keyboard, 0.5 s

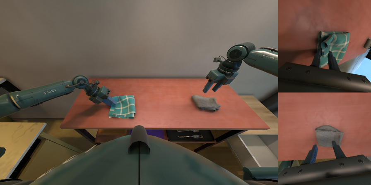R 391 364 359, 1 100 1, 99 -1 17, 48. L -159 458 333, 58 82 -1, 82 -58 -2, 23. Base. Head 0 47. Camera 1267, 0 73 68, 100 0 0

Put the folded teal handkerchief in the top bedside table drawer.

L> a27 r9 w1 j13 z6
